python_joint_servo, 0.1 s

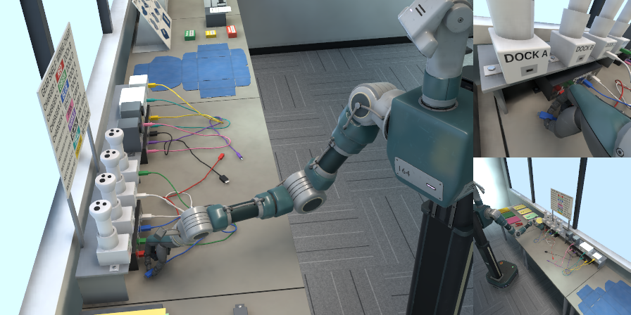R joints 16 22 6 77 -12 -65 86, 590 -449 29, 42 6 -91, 14 -99 0, 2, tips 15 34 124, 17 57 125, 6 44 71, -10 40 63, -21 39 57. Torso joints 734. Base. Camera 995 636 1168, -45 -69 -57, -82 57 -5
arm.servo_j([0.274, 0.384, 0.100, 1.352, -0.207, -1.129, 1.507])
arm.gripper.move(0.002)
arm.move_thumb(0.015, 0.034, 0.124)
arm.move_index(0.017, 0.057, 0.125)
arm.move_middle(0.006, 0.044, 0.071)
arm.move_ring(-0.010, 0.040, 0.063)
arm.move_little(-0.021, 0.039, 0.057)
torso.move(0.734)
base.move(0.000, 0.000, 0.000)

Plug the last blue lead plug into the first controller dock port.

arm.servo_j([0.281, 0.410, 0.095, 1.430, -0.175, -1.212, 1.487])
arm.gripper.move(0.000)
arm.move_thumb(0.016, 0.042, 0.122)
arm.move_index(0.017, 0.050, 0.122)
arm.move_middle(0.006, 0.044, 0.069)
arm.move_ring(-0.010, 0.040, 0.061)
arm.move_little(-0.021, 0.040, 0.055)
